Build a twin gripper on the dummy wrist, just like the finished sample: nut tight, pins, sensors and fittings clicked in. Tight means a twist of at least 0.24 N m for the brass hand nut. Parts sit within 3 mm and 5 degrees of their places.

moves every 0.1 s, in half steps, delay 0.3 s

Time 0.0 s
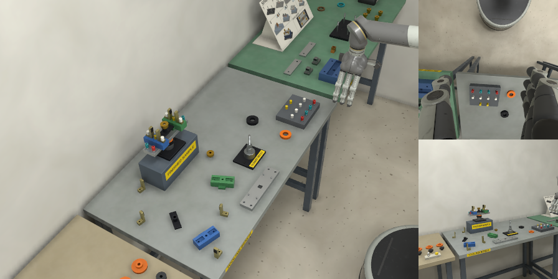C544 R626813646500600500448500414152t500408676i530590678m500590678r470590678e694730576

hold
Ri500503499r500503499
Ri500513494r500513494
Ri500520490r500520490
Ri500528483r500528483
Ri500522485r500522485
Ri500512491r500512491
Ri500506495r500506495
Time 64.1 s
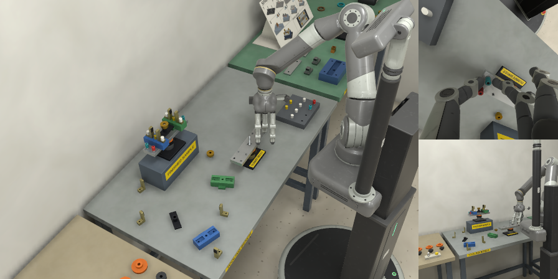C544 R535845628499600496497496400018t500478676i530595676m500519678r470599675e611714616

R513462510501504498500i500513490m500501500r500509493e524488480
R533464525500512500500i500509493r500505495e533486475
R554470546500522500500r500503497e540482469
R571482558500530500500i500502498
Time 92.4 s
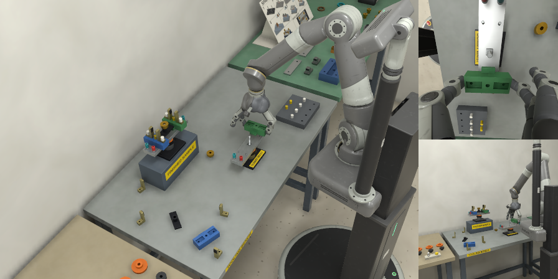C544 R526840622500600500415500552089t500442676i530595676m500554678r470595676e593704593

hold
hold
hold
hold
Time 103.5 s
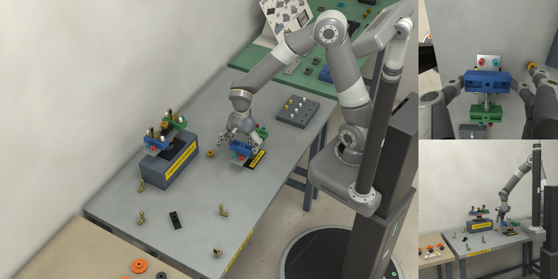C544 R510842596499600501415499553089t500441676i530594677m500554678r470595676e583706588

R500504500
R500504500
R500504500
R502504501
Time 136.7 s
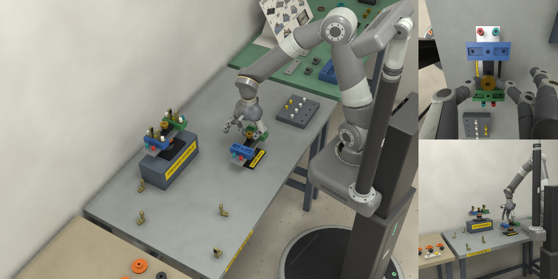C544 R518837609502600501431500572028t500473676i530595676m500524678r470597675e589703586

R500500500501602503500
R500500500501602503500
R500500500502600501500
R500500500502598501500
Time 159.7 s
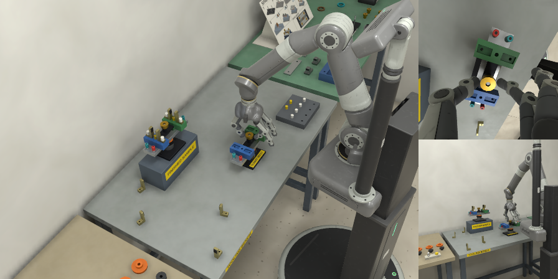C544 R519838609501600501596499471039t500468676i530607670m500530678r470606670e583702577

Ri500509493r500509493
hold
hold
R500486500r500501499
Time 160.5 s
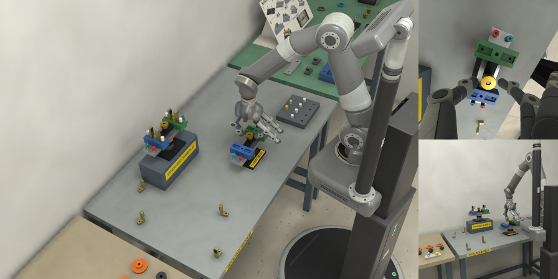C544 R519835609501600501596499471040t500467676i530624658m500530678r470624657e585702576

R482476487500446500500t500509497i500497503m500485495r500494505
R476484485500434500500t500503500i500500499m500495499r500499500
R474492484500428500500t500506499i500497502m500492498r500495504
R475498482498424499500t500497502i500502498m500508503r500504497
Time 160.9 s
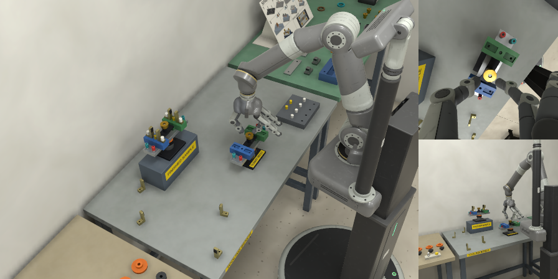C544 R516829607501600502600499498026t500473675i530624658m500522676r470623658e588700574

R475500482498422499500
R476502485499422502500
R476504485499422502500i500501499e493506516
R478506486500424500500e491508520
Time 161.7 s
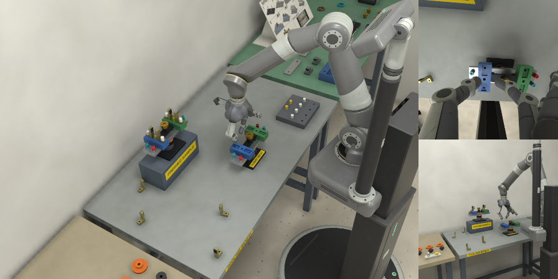C544 R505829600500600501540499592029t500473676i530625657m500525678r470625657e584703579

R480516487500424500500
R480520487500426500500
R481524489500430500500
R485524489500442500500
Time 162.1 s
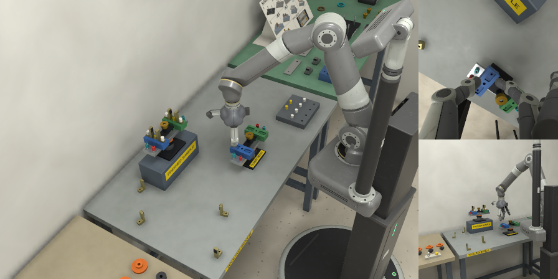C544 R501833597500600500480500598030t500472676i530625657m500525678r470625657e579705583

R491522491500454500500
R495518496500470500500
R496512498500482500500
R498510499
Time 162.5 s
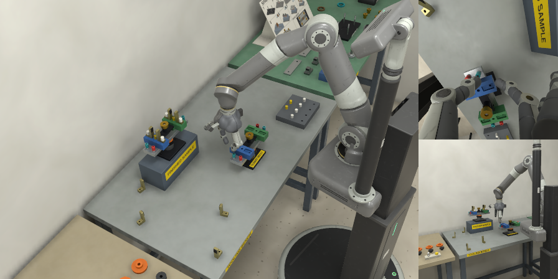C544 R497838595500600501438500579030t500472676i530625657m500525678r470625657e575708587

R500512500499498502500
R500514500
R502512501
R499516502
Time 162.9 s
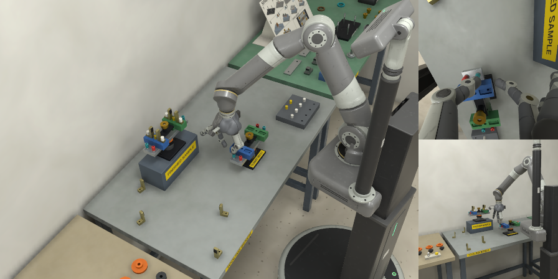C544 R497841594500600500432500573030t500472676i530625657m500525678r470625657e574710588

R499520502
R499520502
hold
Rt500498502
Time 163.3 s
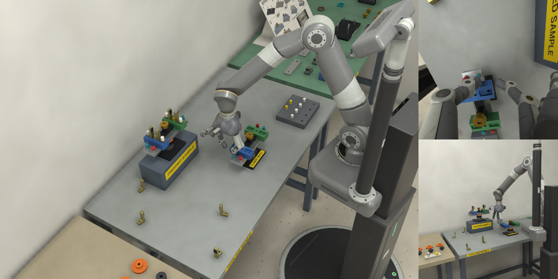C544 R497841594500600499432501573029t500473675i530625657m500525678r470625657e573710589

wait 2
R501506503
R502492501504500502500t500497502
R507478494502492501500
R515470487502482501500t500499500
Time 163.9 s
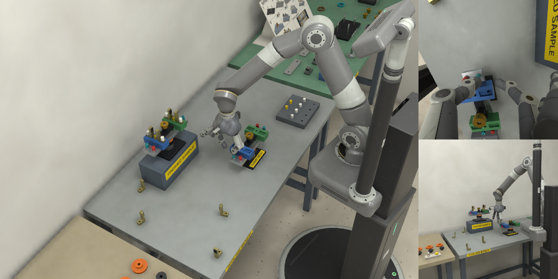C544 R497841594501600499432501573029t500473675i530625657m500525678r470625657e573710589

R522482479502472501500t500501499
R527502475500468500500
R519512482500476500500
R511516490500486500500e500502509
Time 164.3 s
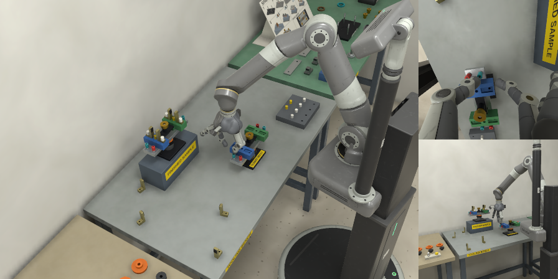C544 R499837592500600500425500566031t500471677i530625657m500525678r470625657e577707586

R504516495
R500514500
R500512500
R500512500
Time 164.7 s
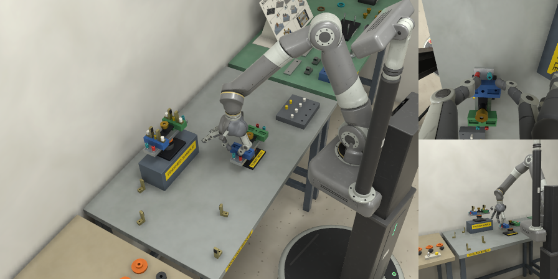C544 R502840589500600500415500553030t500472676i530625657m500525678r470625657e578707587

R499516502
R497520501
Rt500499501
Rt500499502
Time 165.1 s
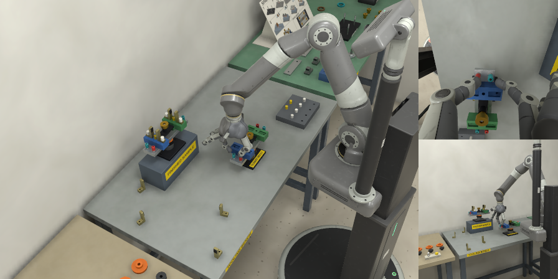C544 R503841589501600500415500553030t500473675i530625657m500525678r470625657e577708588

hold
hold
R499504502t500499503
R501486503t500498503
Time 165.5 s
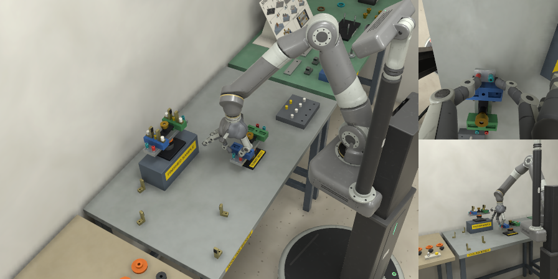C544 R503841589501600499415502553029t500473675i530625657m500525678r470625657e576708588

R509456515
R520430533t500500499
R539432561
R553450587
R562478602
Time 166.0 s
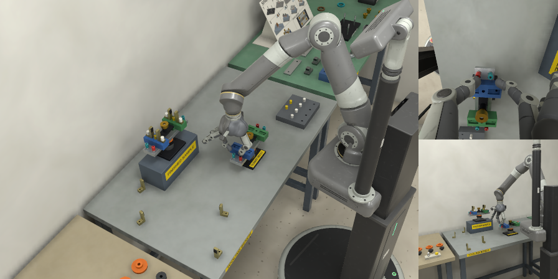C544 R504835591500600500415500553031t500471677i530625657m500525678r470625657e583704584

R567502606
R563524604
R558538596
R546544575
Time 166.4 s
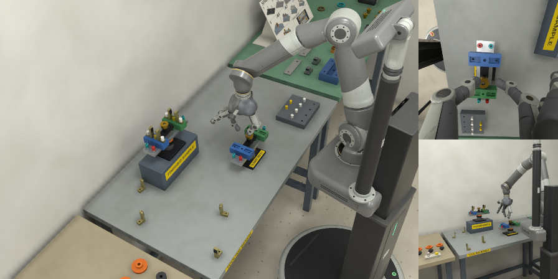C544 R514826607499600500415499553030t500472676i530625657m500525678r470625657e592701582

R534546552
R519538530
R510526513
R505518504
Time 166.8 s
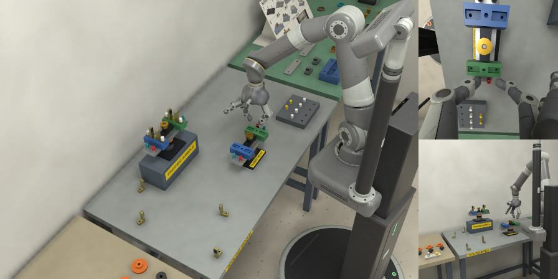C544 R527833628500600499415500553030t500472676i530625657m500525678r470625657e594703589

R502514501
R500514500
R498512499
R498516499
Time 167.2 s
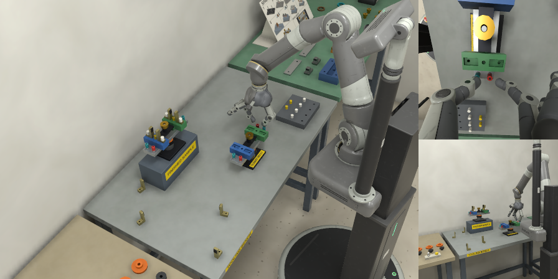C544 R530840632500600500415500553030t500472676i530625657m500525678r470625657e593705595

R497520501e500508515
Re501506513
hold
Rt500499502
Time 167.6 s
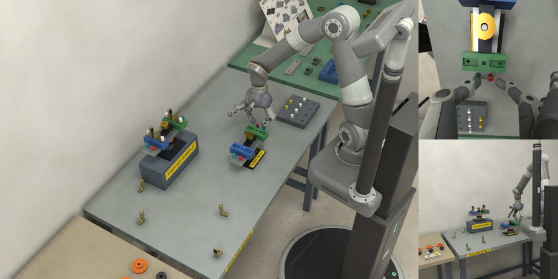C544 R530841632501600500416501553030t500472675i530625657m500525678r470625657e592705595

hold
hold
R498508499t500499502
R498496499
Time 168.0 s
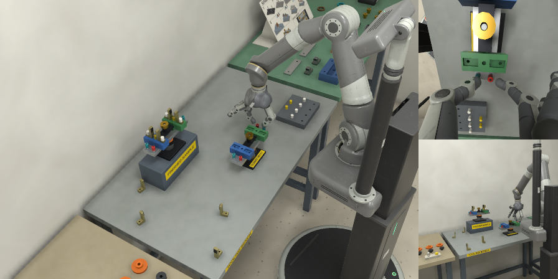C544 R530841632502600499415502553030t500473675i530625657m500525678r470625657e592706596

R492480503t500499502
R483468508
R473480516t500500499
R467500520
R475514517
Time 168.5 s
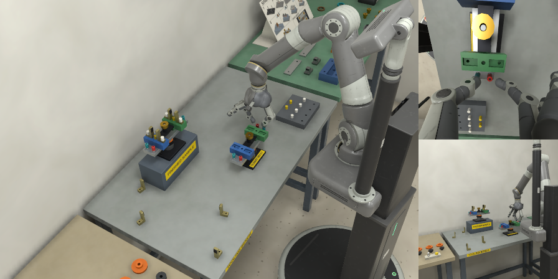C544 R529839632501600500415501553031t500472677i530625657m500525678r470625657e593705595

R488516508
R497514501
R500514500
R500514500
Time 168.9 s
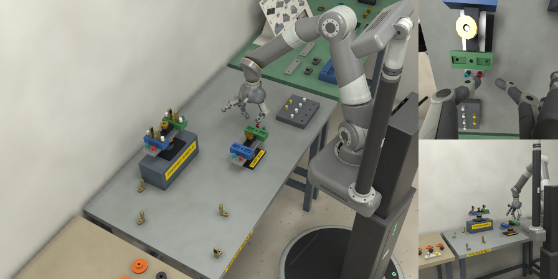C544 R523838636500600500415500553030t500472676i530625657m500525678r470625657e590707598

R500512500
R500516500
R500520500t500500501
hold
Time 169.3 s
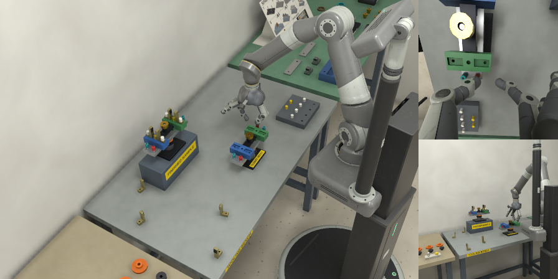C544 R523841636500600500415500553030t500472675i530625657m500525678r470625657e589708600

hold
Rt500499502
hold
hold
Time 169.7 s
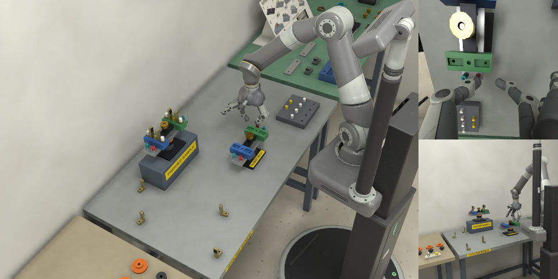C544 R523841636501600500415501553029t500473675i530625657m500525678r470625657e588709601

R499504502t500498502
R501490503t500502502m500496500
R514476513501504503500t500503499i500499501m500494498r500499500
R529464528501508503500t500514495i500495505m500479493r500497503
R552468551501514503500t500522491i500493506m500468486r500493506
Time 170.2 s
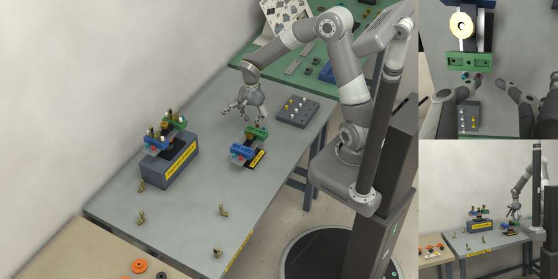C544 R523841636501600500415501553029t500473676i530625657m500525678r470625657e589708600

R571482573500520500500t500502500i500501500m500500501r500501499
R580500581500526500500t500492503m500515506r500503497
R583512585500532500500
R582520582500532500500t500494502m500509503
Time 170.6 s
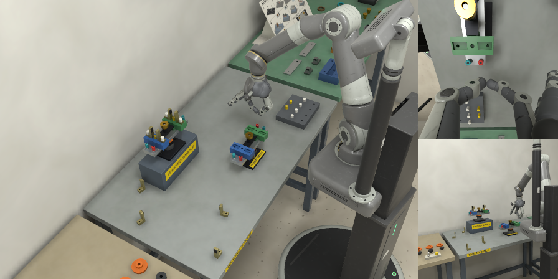C544 R534834647500600500421500562000t500485672i530620661m500505672r470620661e595706598

R580528581500532500500i500501499
R577538578500530500500e520522548
R572544574501526498500e519526550
R559546559501520498500
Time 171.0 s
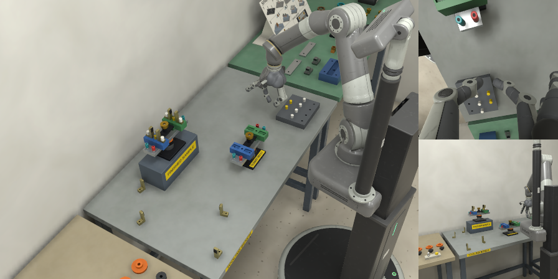C544 R552839665499600500439500579021t500477675i530624657m500521678r470625657e600708604

R542542543503514499500
R524534524502508501500
R512524512
R505512504
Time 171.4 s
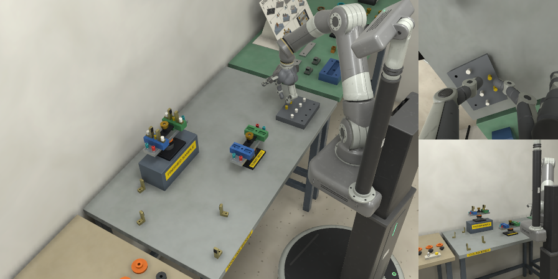C544 R565848678500600499452501588021t500477676i530624657m500521678r470625657e603714615

hold
hold
hold
hold
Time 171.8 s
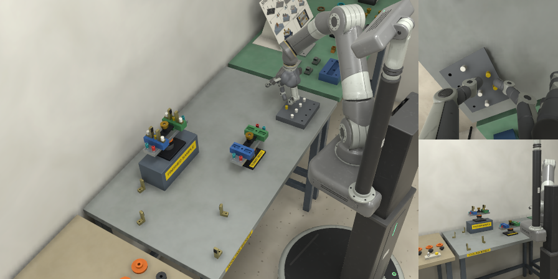C544 R567852680500600500453500588021t500477676i530624657m500521678r470625657e603716617

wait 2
R500508500
R500518500
R498528499
R498534499t500504500m500496500
R500528500m500495500
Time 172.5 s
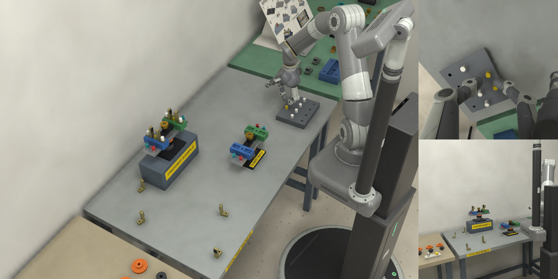C544 R567853680500600500453500588021t500477676i530624657m500521678r470625657e603716618

R500518500t500504500m500495500
R500506500t500504500m500495500
R500502500t500504500m500495500
Rt500504500m500495500
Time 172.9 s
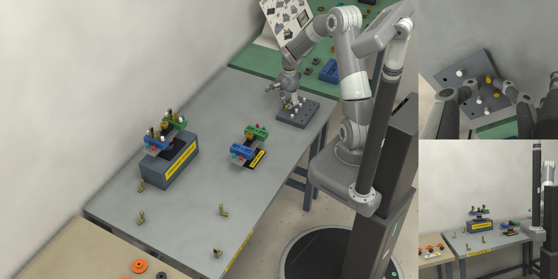C544 R567859680500600500453500588015t500479676i530624657m500518678r470625657e602719621

Rt500502499i500500501m500495498r500499501
Rt500508497i500495504m500487494r500494505
Rt500514494i500493506m500478489r500493506
Rt500515493i500489509m500477489r500492506
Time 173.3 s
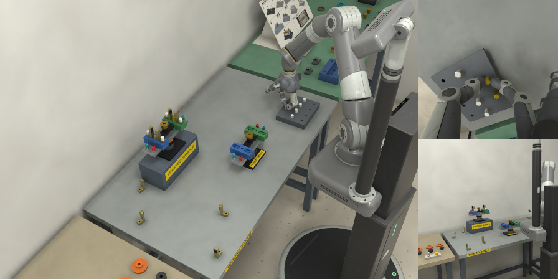C544 R567860680500600500453500588009t500482676i530625657m500514679r470625657e602719621

Rt500516493i500493505m500477489r500492506
R500498500t500516493i500495503r500492506
R500488500i500498501m500476488r500492505
R499476497t500516493i500501499r500492505
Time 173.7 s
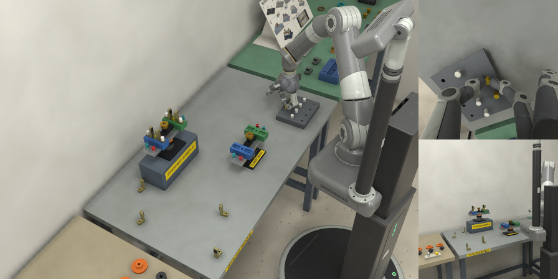C544 R567860680500600500453500588007t500483675i530611668m500513677r470616664e602719621

R491464485500498500500r500492505
R482456472500494500500i500504497r500492505
R465450450500488500500r500492505
R453446429500484500500r500492504
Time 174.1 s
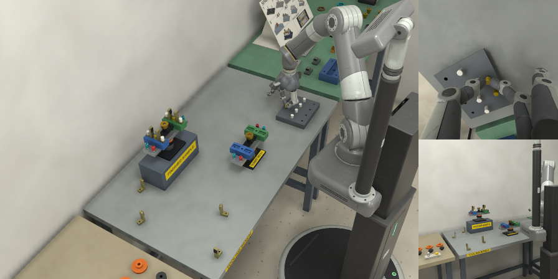C544 R566855679499600500453500588007t500483675i530603673m500513677r470606670e602717618

R446446419502480501500
R441452415502476501500
R440458412500474500500r500497501
R439462410500472500500
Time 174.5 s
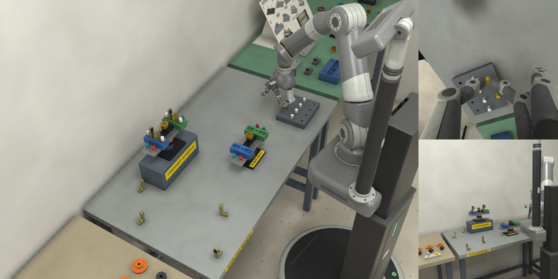C544 R556843665499600501443498582007t500483675i530602674m500513677r470597675e601708605

R439466410499472502500
R439472410499474502500
R440480412499478502500
R441488415499480502500
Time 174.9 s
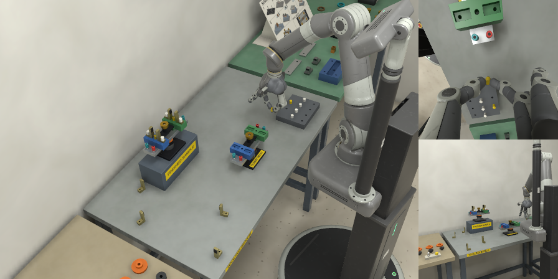C544 R543835645498600502427497568007t500483675i530602674m500513677r470594676e600703591

R451502428499484502500
R463512446499490502500
R478518466498494499500e492504514
R489518484498496499500
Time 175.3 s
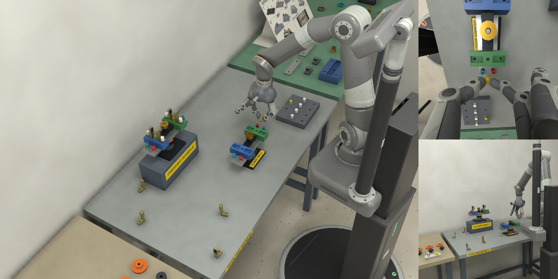C544 R530832627497600503417496556007t500483675i530602674m500513677r470594676e597701584

R496510494499498502500
hold
R500500500
hold
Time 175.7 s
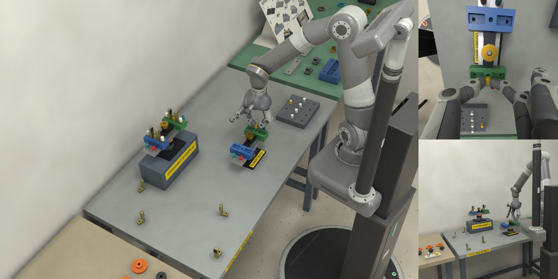C544 R527836622497600502415496553007t500483675i530602674m500513677r470594676e596702586

hold
hold
hold
hold
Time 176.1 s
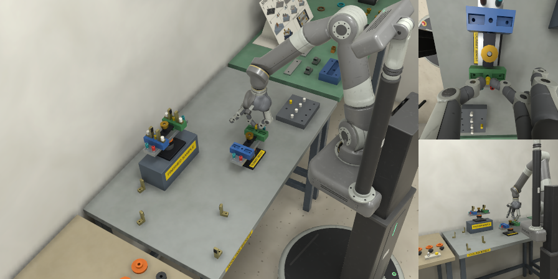C544 R527836622496600502415496553007t500483675i530602674m500513677r470594676e596702586

R501502503
R501504503
R501506503
R500508500
R501508498
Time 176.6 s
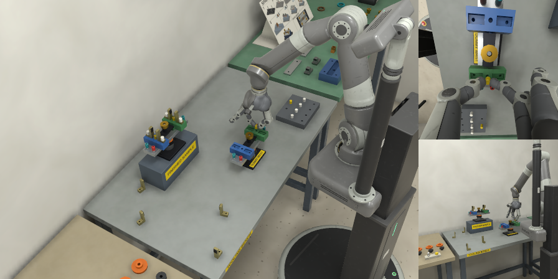C544 R527836622496600502415496553007t500483675i530602674m500513677r470594676e596702587

R500508500
R500508500
R500510500
R500500500
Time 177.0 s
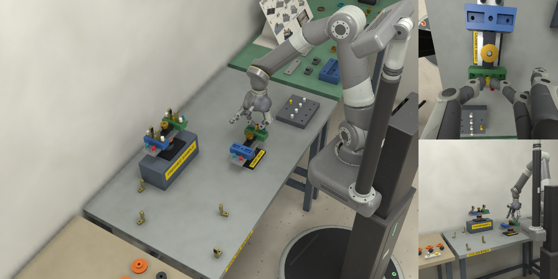C544 R527837622496600502415496553006t500483675i530602674m500513677r470594676e595702588

hold
hold
hold
hold
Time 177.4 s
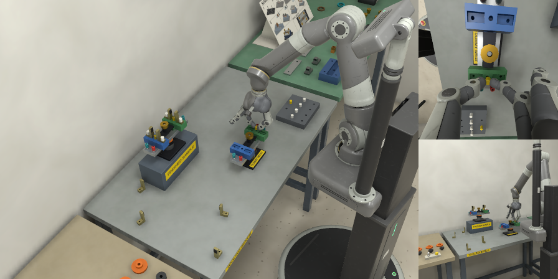C544 R527837622496600502415495553006t500483675i530602674m500513677r470594676e595702588

hold
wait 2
R500504500
hold
hold
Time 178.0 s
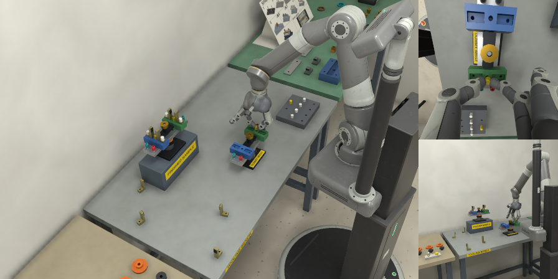C544 R527837622496600502415496553006t500483675i530602674m500513677r470594676e595702588

R502502501t500516493m500477489
R500500500
R500498500
hold
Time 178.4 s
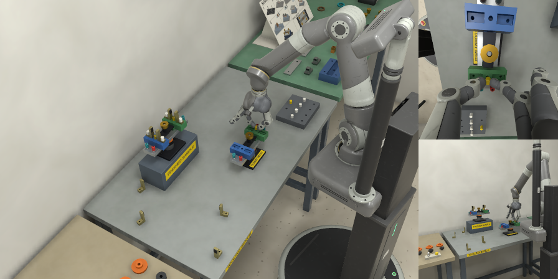C544 R527837622496600502415496553006t500483675i530602674m500513677r470594676e595702588

R501498498
hold
hold
R498502499
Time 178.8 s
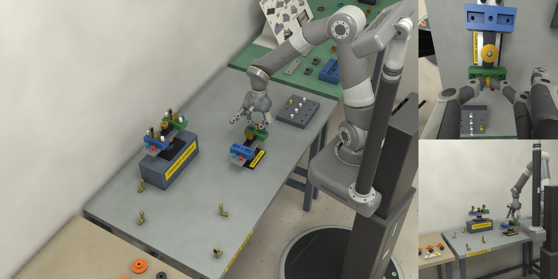C544 R527837622496600502415496553006t500483675i530602674m500513677r470594676e595702587

hold
R500504500
hold
R500504500
hold
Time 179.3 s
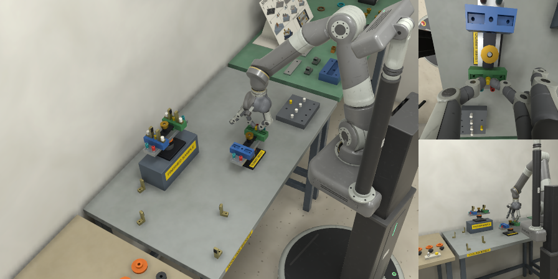C544 R527837622496600502415496553006t500483675i530602674m500513677r470594676e595702588

R499502502
R497500503
hold
R501498503
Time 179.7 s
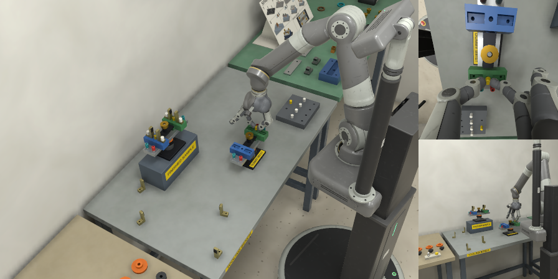C544 R527838622496600502415496553006t500483675i530602674m500513677r470594676e595702588

R503498503
hold
R502504501
R500504500
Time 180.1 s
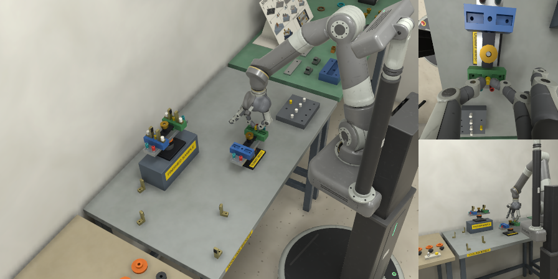C544 R526837622496600502415496553006t500483675i530602674m500513677r470594676e595702588

R500504500
R501504498
R503502499
R504500500
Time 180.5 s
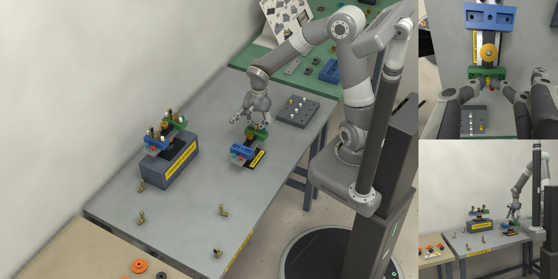C544 R527837623496600502415495553006t500483675i530602674m500513677r470594676e595702588

hold
R503498497
R502498495
R499500497
